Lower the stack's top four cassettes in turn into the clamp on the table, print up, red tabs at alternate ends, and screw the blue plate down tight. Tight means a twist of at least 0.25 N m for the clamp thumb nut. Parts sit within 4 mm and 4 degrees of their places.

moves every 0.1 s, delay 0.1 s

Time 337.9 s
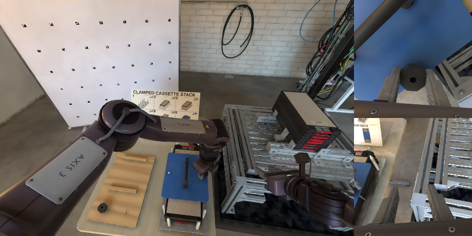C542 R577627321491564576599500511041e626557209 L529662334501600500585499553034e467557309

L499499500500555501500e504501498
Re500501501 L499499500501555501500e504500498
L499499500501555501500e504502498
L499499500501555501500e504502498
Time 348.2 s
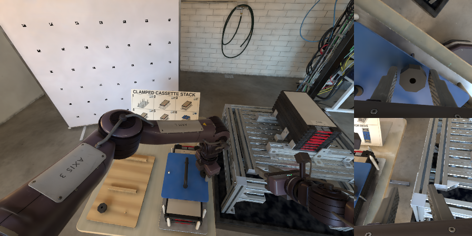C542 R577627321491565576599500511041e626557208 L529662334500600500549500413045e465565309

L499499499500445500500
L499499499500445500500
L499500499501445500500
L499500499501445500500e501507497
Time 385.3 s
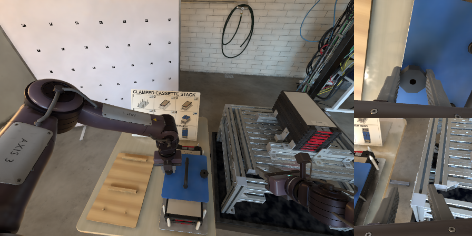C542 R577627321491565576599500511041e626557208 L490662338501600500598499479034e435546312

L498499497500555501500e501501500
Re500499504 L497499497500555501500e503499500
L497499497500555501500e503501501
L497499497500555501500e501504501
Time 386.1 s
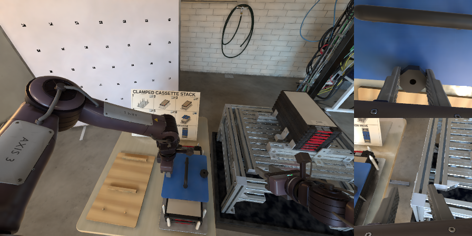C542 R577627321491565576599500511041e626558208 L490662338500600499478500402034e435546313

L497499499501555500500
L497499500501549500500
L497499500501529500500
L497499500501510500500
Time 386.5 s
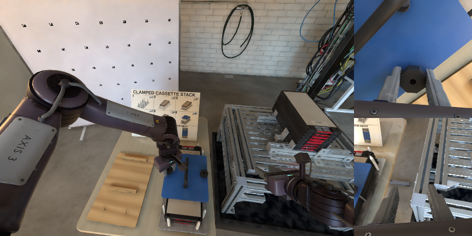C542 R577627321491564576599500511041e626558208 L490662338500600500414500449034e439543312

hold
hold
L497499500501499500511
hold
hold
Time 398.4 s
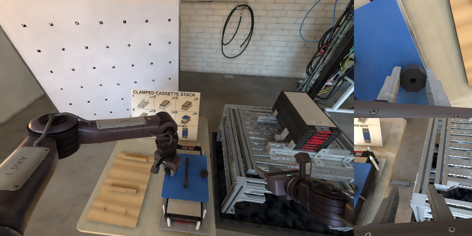C542 R577627321491564576599500511041e626558208 L490662338500600500423500564034e426567311

L499500499500554500500
L499500499500554500500e507485503
L499500498500554500500
L499500498500554500500
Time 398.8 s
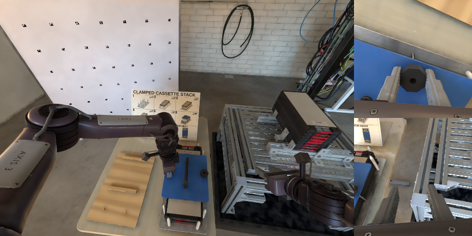C542 R577627321491564576599500511041e626558208 L489662338500600500495500600034e428561312

L499500498500554500500
L499500498500554500500e510484503
L499500498500554500500
L499500498500555500500
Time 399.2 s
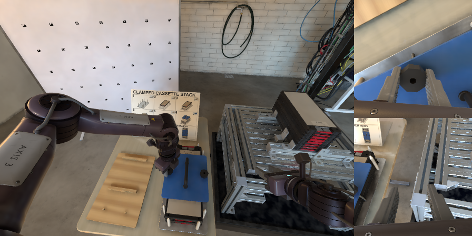C542 R577627321491565576599500511041e626558208 L490662338500600500570500571034e431554312

L499500498500555500500
L499500498500554500500
L498500498500554500500
L498500498500552500500e505495500
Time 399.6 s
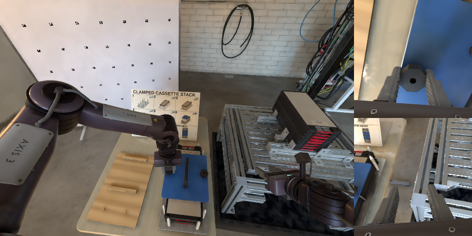C542 R577627321491565576599500511041e626558208 L490662338500600500600500496034e435548313

L498500498500540500500e499503500
L498500498500526500500
L498499499500493500500e502499500
hold
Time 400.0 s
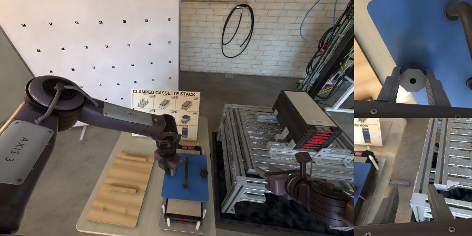C542 R577626321491565576599500511041e626558208 L490662338500600500580500440034e435546313

L499499499500493500500
hold
hold
L498499499500507500500
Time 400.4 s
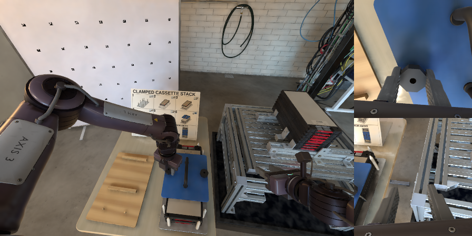C542 R577626321491565576599500511041e626558208 L490661338500600500587500451034e436545313

L498499499500515500500e499504501
Re501497504 L498499499500512500500
hold
hold
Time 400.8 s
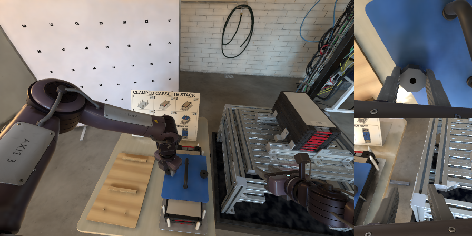C542 R577627321491564576599500512041e626558208 L490663338500600500580500439034e435548313

hold
L498499499500512500500
L498499499500523500500e502499500
L498499499500526500500e500502500
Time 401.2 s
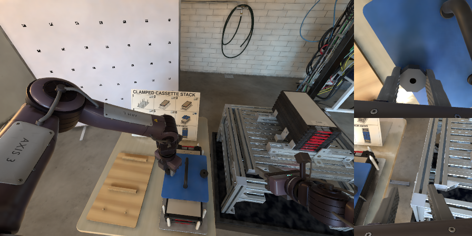C542 R577627321491565576599500511041e626558208 L490662338500600500575500434034e435547313

L498499499500526500500
L498499499500527500500e502498500
L498499499500526500500e499502500
Re501497504 L498499499500519500500
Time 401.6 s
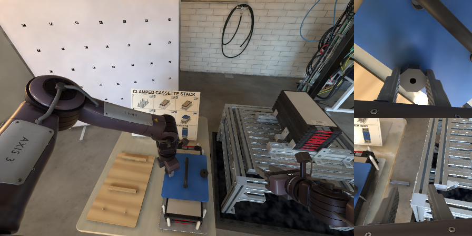C542 R577626321491565576599500511041e626558208 L490661338500600500539500408034e435546313

L498499499500513500500
L498499500500510500500
L498499500500510500500
L498499500500510500500e499502500
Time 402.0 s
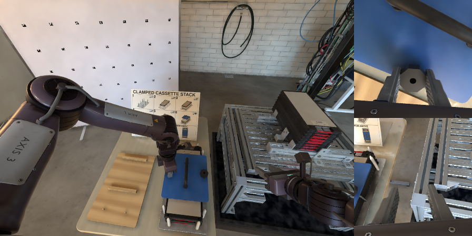C542 R577627321491564576599500511041e626558208 L490662338500600500523500403034e436546313

L498499500500511500500e496505500
Re501498503 L498499500500517500500
L498499500500522500500e503499500
Re501497504 L498499500500519500500
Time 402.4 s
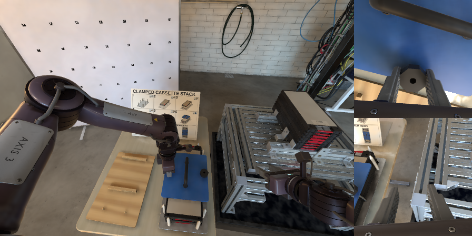C542 R577626321491565576599500511041e626558208 L490662338500600500504500400034e436546313

L498499500500513500500
L498499500500510500500e499501500
L498499500500510500500
L498499500500510500500e498503500
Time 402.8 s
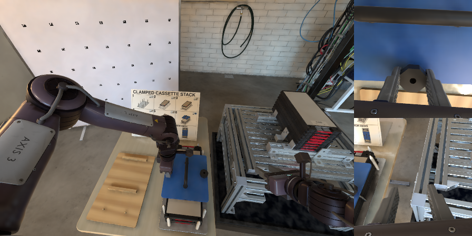C542 R577627321491565576599500511041e626558208 L490662338500600500483500401034e436546313

Re501496504 L498499500500511500500
L498499500500517500500e502501501
Re500500503 L498499500501522500500
L498499500501519500500e500503500
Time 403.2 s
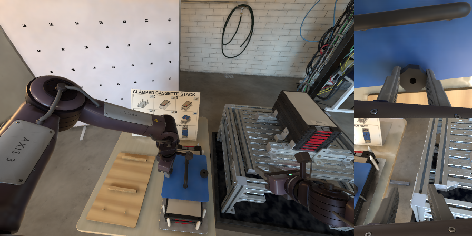C542 R577627321491564576599500511041e626557209 L490663338500600500465500406034e435547313

L498499500501513500500
L498499500501510500500
L498499500500510500500
L498499500500510500500
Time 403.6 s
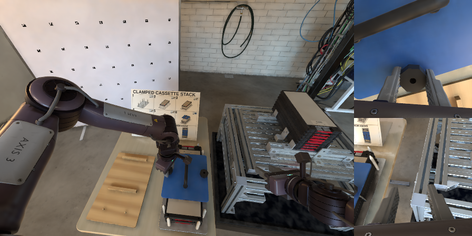C542 R577627321491564576599500511041e626558208 L490662338500600500445500416034e435546313

L498499500500511500500
L498499500501518500500
L498499500501523500500
L500499499500493500500
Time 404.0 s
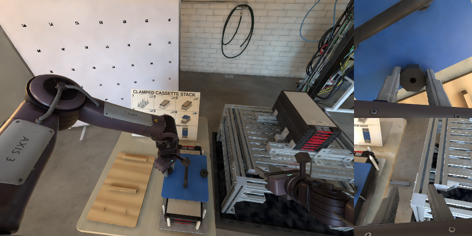C542 R577627321491565576599500511041e626558208 L489662338501600500430500429036e437544313

hold
hold
hold
hold
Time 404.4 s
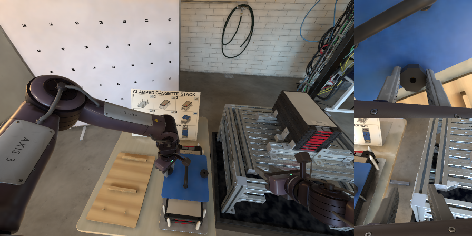C542 R577627321491565576599500511041e626558208 L490662338501600499438500421034e436546313

L499499499500509500500
L499499499500516500500
L500499499500515500500
hold
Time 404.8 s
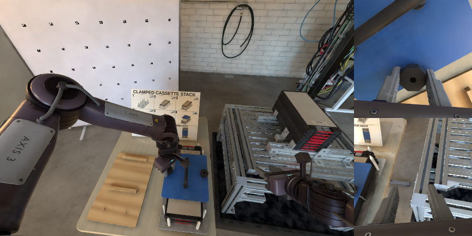C542 R577627321491565576599500511041e626558208 L490662338500600499430500429036e437545313

hold
L499499499500503499524
hold
hold
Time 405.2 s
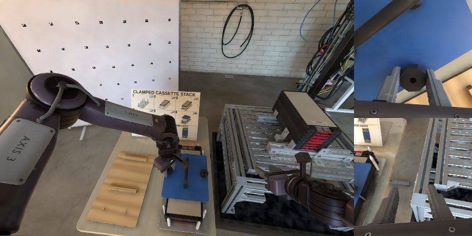C542 R577627321491565576599500511041e626558208 L490662338501600499428500431036e437545313

hold
hold
hold
L499498499
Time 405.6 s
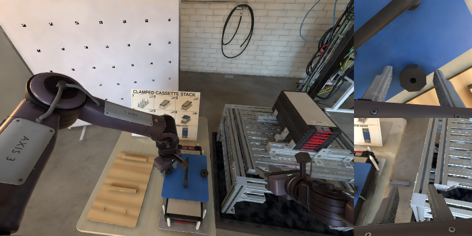C542 R577627321491565576599500511041e626558208 L490662338501600499427500432060e437545313

L499491499
L498483499501499500500
L494476498500492499500
L488473497499483498500
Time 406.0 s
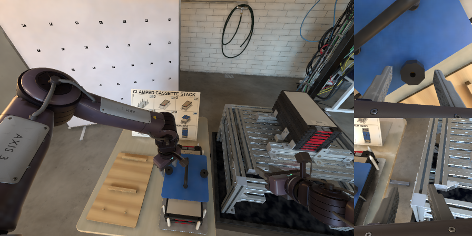C542 R577627321491565576599500511041e626558208 L489655337502600500430501428060e433540312

L478478496499470496500
L470486495498458494500
L466491495497451491500
L464492495498449489500
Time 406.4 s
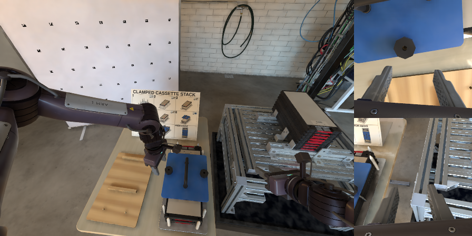C542 R577627321491565576599500511041e626558208 L479648337509600500472502404060e419539309

L463492495502451486500e435511463
L462491496506453483500e433514450
L461489498509455481500e436518438
L459489499511458480500e444522428
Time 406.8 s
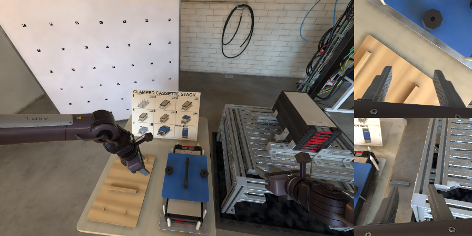C542 R577627321491564576599500511041e626558208 L463645335527595518546504411060e390545292

L459489499515463481500
L459489499518468484500
L460489499519473487500
L463490500518478489500
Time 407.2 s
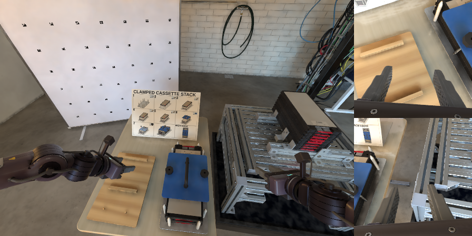C542 R578627321491564576599500511041e627558208 L446640336532577555586501449060e370555258

L473493500513485493500
L485496500507492497500e498498487
L494498500503497499500e500496499
L499500499501499500500
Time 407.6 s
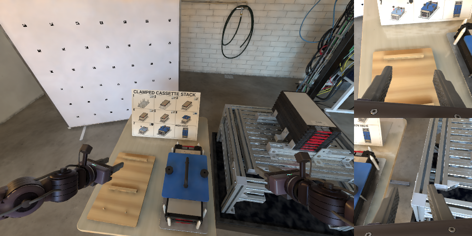C542 R578627322491565576599500511041e627558209 L435637336525564572595499467060e367556240

hold
hold
L500499499
hold
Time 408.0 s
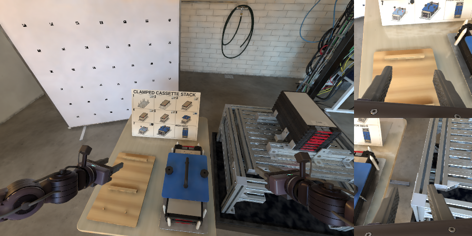C542 R578627322491565576599500511041e627558209 L435637336525564573595500468060e367556240

hold
L501499500
hold
hold
hold
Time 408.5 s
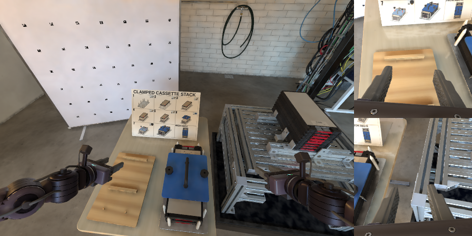C542 R578627321491565576599500511041e627558209 L435637336525564573595500468060e367556241

hold
hold
hold
hold
